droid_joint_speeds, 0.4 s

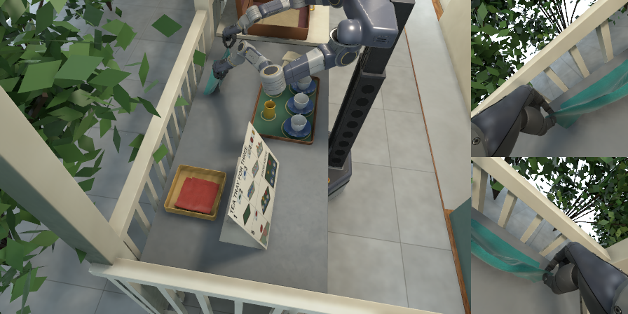R joints 40 62 -86 82 31 -59 49, 622 -171 126, 10 0 -99, 99 1 10, 0, tips 15 39 123, 17 54 124, 7 45 63, -10 43 56, -22 42 51. L joints 26 77 -102 80 36 -57 75, 617 90 125, 10 0 -100, -99 -1 -10, 0, tips 15 -40 124, 16 -55 124, 7 -45 63, -10 -43 56, -22 -42 51. Torso joints 633. Base. Camera 313 1353 1270, 10 -56 -82, -98 -17 0

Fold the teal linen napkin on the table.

[-0.09, 0.12, 0.12, -0.01, 0.00, -0.04, 0.01, 1.00, 0.000, 0.000, 0.000, 0.000, 0.000, 0.000, 0.000, 0.000, 0.000, 0.000, 0.000, 0.000, 0.000, 0.000, 0.000, 0.02, 0.15, 0.06, -0.02, 0.05, 0.03, -0.06, 1.00, 0.000, 0.000, 0.000, 0.000, 0.000, 0.000, 0.000, 0.000, 0.000, 0.000, 0.000, 0.000, 0.000, 0.000, 0.000, -0.002, 0.000, 0.000, 0.000]
